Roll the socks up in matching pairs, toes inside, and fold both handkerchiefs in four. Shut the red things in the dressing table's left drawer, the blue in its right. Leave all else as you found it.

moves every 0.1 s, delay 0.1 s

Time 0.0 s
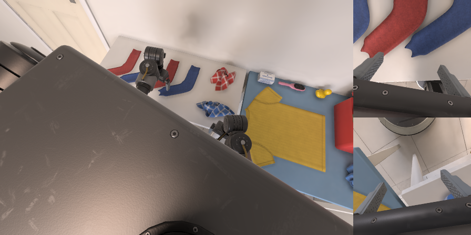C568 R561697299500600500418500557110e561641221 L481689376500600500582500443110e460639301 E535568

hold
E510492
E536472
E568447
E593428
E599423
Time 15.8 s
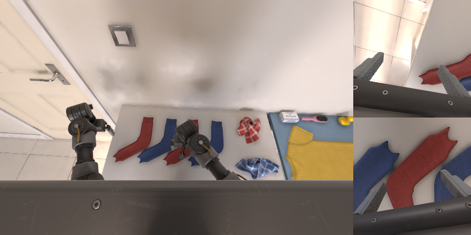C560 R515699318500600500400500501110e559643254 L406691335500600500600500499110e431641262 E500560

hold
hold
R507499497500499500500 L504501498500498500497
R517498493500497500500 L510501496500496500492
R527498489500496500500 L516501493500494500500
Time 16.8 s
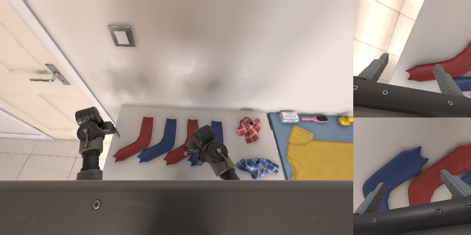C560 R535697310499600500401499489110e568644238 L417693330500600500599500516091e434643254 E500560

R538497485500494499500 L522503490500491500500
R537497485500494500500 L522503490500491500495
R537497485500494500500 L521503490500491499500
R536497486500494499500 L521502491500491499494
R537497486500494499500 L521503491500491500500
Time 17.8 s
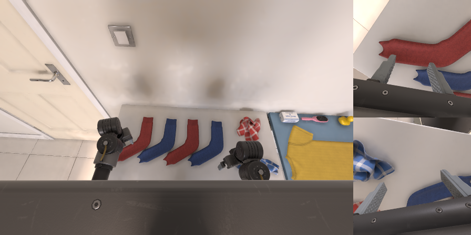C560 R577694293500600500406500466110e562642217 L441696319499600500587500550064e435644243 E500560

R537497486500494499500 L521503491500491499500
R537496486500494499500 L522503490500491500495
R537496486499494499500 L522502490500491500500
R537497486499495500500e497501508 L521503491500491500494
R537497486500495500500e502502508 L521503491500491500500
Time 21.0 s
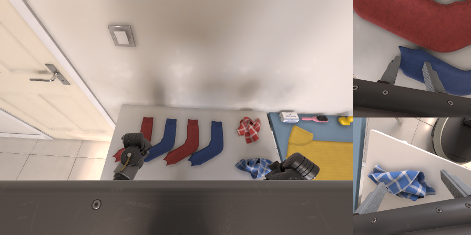C560 R610691280500600500414500449110e557642223 L460711311500600500573500569046e441644238 E500560

L500504500
L500505500
L500505500
L500504500
L500504500
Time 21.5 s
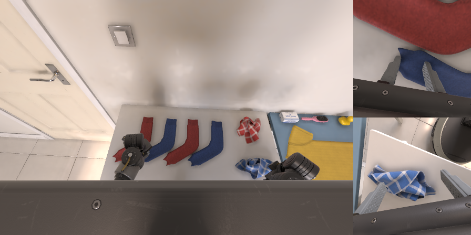C560 R610691280500600500414500449110e557642223 L460713311500600500573500569045e442644238 E500560

L500500500
hold
hold
hold
hold
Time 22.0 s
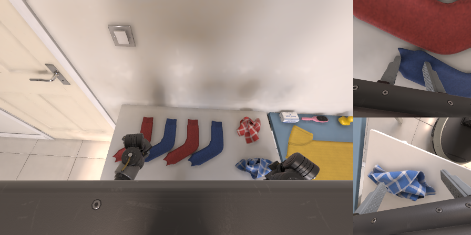C560 R610691280500600500414500449110e557642223 L460713311500600500573500569046e442644238 E500560

hold
hold
L499502500
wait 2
L500503500500500500496
hold
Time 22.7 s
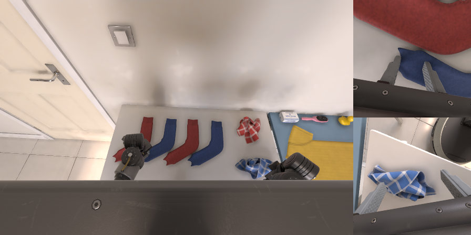C560 R610691280500600500414500449110e557642223 L460713312501600500573499569045e443644238 E500560

hold
hold
L499502499499500501497
hold
L499503500500500500497
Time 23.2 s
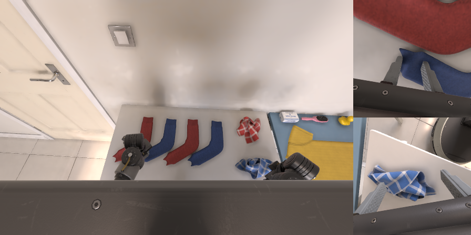C560 R610691280500600500414500449110e557642223 L460713311500600500573500569039e442644238 E500560

hold
hold
hold
L499502499499500501495
hold
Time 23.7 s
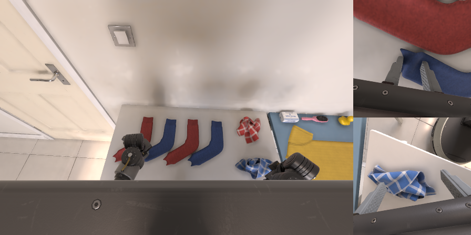C560 R610691280500600500414500449110e557642223 L460713312500600500573499569032e442644238 E500560

hold
L500503499
L500503499500500500495
hold
L499502499499500500497
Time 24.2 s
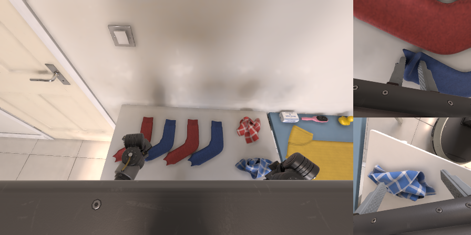C560 R610691280500600500414500449110e557642223 L460713312500600500573499569027e442644238 E500560

L499503499
L499503500500500500497
hold
hold
L499502499499500501500
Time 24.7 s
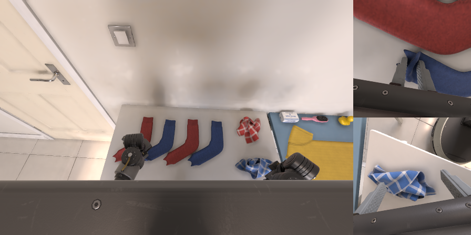C560 R610691280500600500414500449110e557642223 L460713312501600500573499569021e443644238 E500560

L499503499499500501495
hold
L499502499500500500497
hold
L499503499500500500497
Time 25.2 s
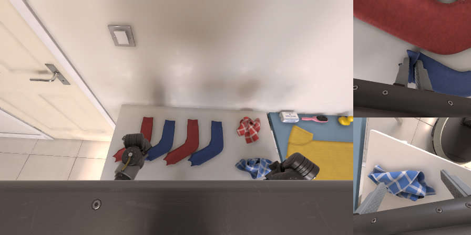C560 R610691280500600500414500449110e557642223 L460713312500600500573500569014e442644238 E500560

hold
hold
hold
L500503499499500501497
L500503499499500501504
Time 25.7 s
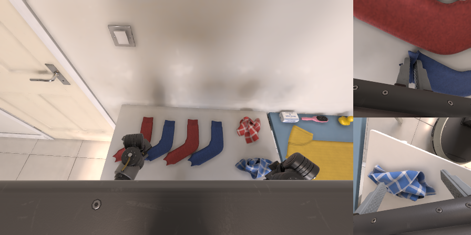C560 R610691280500600500414500449110e557642223 L460713312500600500573500569007e442644238 E500560

hold
L499502499
L499502499500500500490
hold
L500503500
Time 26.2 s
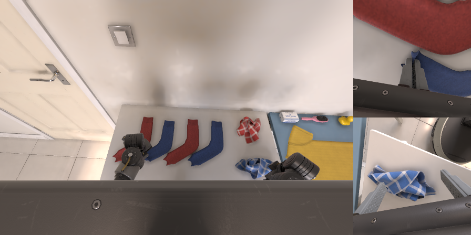C560 R610691280500600500414500449110e557642223 L460713312500600500573500569004e442644238 E500560

hold
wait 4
L500497501
L501491502
L502484505
L503478508
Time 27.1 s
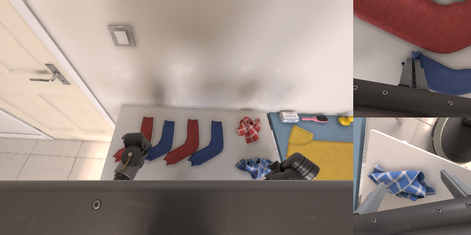C560 R610691280500600500414500449110e557642223 L461708313500600500573500569004e440644239 E500560

L504476510501498500500
L505477512503496499500
L506480513505495499500
L507480515507493499500
L508481517507492499500
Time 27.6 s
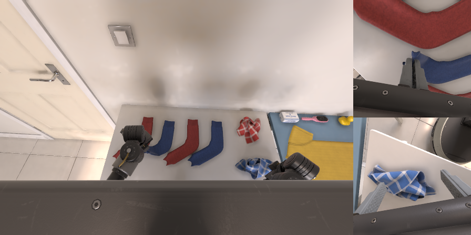C560 R610691280500600500414500449110e557642223 L463697319501600507567494574004e436644244 E500560

L508482517507492498500
L507486515506494499500
L506490511505496499500
L504495506
L501498502501499500500
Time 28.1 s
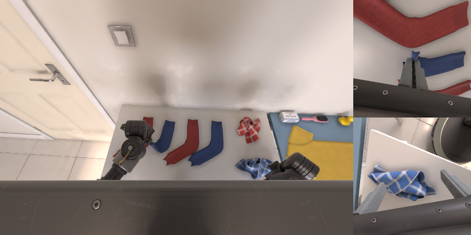C560 R610691280500600500414500449110e557642223 L467691325502599517560486579004e434644248 E500560

hold
hold
L500500500
hold
L502497503501499499500
L504491508503497499500
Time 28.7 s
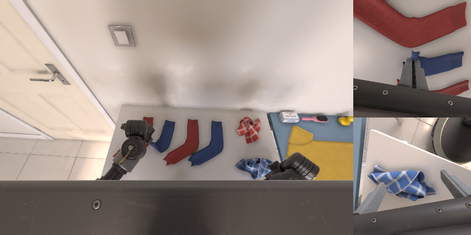C560 R610691280500600500414500449110e557642223 L467690327502598518558484580004e433644249 E500560

L507484514505495498500
L510478519507494497500
L512474521508493497500
L512473521508492497500
L511472522509492497500
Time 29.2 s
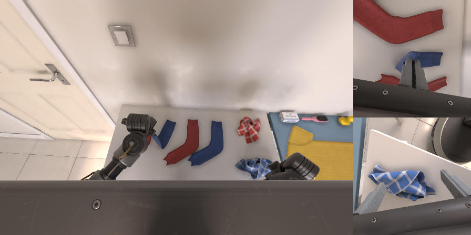C560 R610691280500600500414500449110e557642223 L473677337503595531547471584004e430642259 E500560

L512471522509492496500
L511471521508493496500
L511471520508494496500
L511471519508494496500
L510471519508495495500
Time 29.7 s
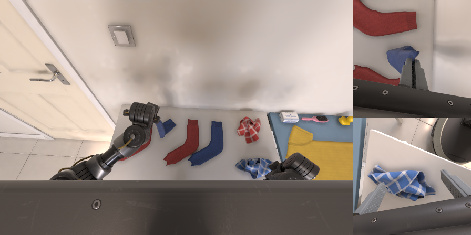C560 R610691280500600500414500449110e557642223 L478663347504589544535457583004e425637273 E500560

L510470519507496495500
L511470518507496495500
L510469519508496495500
L509470518508496495500
L509469518507497495500
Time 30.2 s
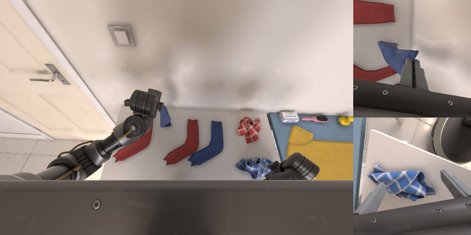C560 R610691280500600500414500449110e557642223 L484647356508582557524443579004e424632284 E500560

L509468518507497495500
L510468517508496495500
L509468517508496495500
L507472515507497495500
L505479510505497496500
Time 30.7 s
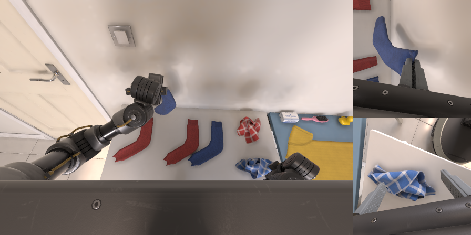C560 R610691280500600500414500449110e557642223 L488631365511573567514432572004e425625295 E500560

L503486506503498498500
L501494503
hold
hold
hold
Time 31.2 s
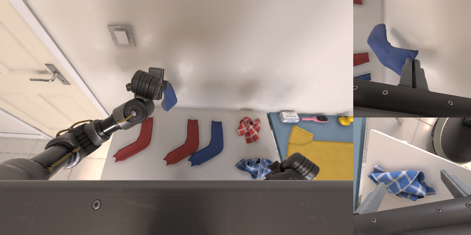C560 R610691280500600500414500449110e557642223 L489627367511571569511430570004e425623298 E500560

hold
hold
hold
hold
hold
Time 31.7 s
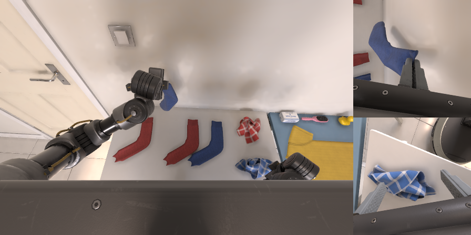C560 R610691280500600500414500449110e557642223 L489627367511571569511430570004e425623298 E500560

hold
hold
hold
hold
hold
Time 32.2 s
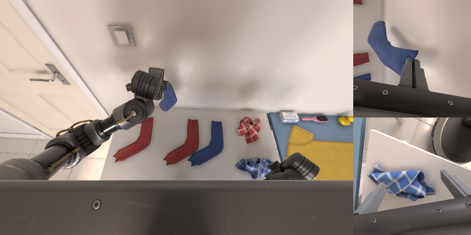C560 R610691280500600500414500449110e557642223 L489627367511571569511430570004e425623298 E500560

hold
hold
hold
hold
hold
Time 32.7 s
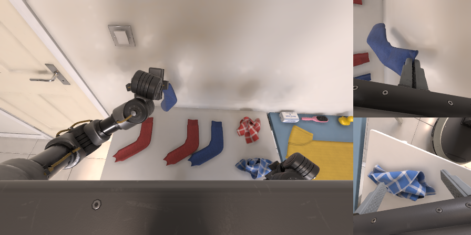C560 R610691280500600500414500449110e557642223 L489627367511571569511430570004e425623298 E500560

hold
hold
hold
hold
hold
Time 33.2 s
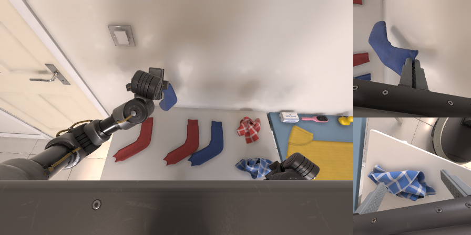C560 R610691280500600500414500449110e557642223 L489627367511571569511430570004e425623298 E500560

hold
hold
hold
hold
hold
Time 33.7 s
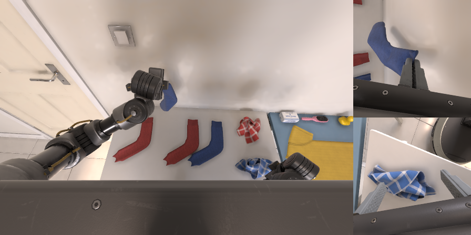C560 R610691280500600500414500449110e557642223 L489627367511571569511430570004e425623298 E500560

hold
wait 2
Re504500496
Re509500493
Re510500492
hold
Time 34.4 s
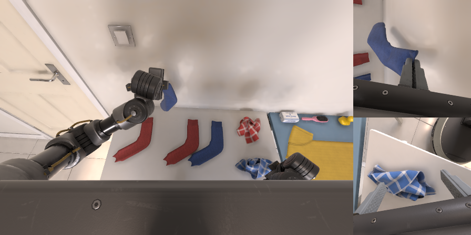C560 R610691280500600500414500449110e560642221 L489627367511571569511430570004e425623298 E500560

hold
hold
hold
B500500494
B500500482
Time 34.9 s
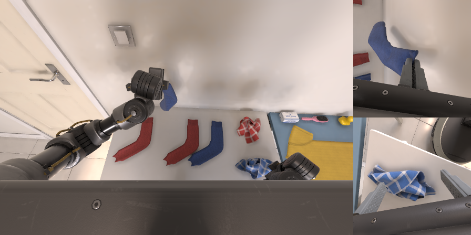C560 R610691280500600500414500449110e560642221 L489627367511571569511430570004e425623297 E500560

B500500467
R501500499 L502499500 B500500454
L503499500 B500500442
R501500499 B500500435
B500500431
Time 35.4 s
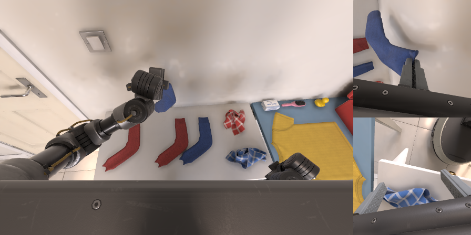C560 R610691279500600500414500449110e560642220 L490627367511571569511430570004e425622298 E500560

B500500429
B500500429
B500500436
B500500444
R500500500 B500500454
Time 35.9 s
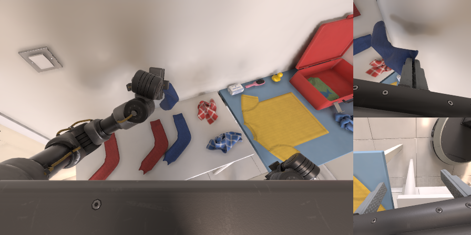C560 R610691279500600500414500449110e560642222 L489627367511571569511430570004e423622297 E500560

B500500466
B500500482
R499500501 L498500500
hold
hold
